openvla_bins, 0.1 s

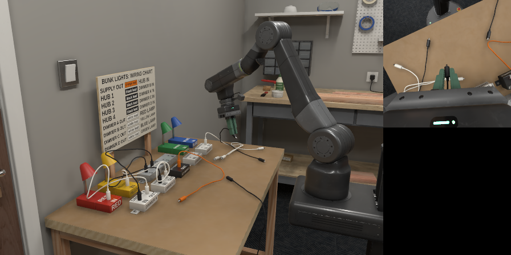R 190 20 1532, 20 98 1, -68 15 -71, 12. Base. Camera 567, -1 -96 -27

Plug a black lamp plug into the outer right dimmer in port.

116 123 134 140 118 141 1 128 128 128
